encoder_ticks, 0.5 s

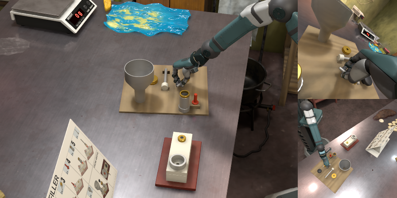R joints 52 44 98 1 9, 459 -486 44, 9 5 -100, 50 -86 0, 5, tips 16 35 124, 22 55 125, 4 57 125. Torso joints 604. Base. Camera 1096 990 1334, -24 -72 -65, -94 33 -1
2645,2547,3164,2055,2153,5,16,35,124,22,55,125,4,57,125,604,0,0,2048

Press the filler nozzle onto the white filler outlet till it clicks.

2606,2441,3204,2161,2081,0,17,56,116,20,41,119,5,49,121,604,0,0,2048
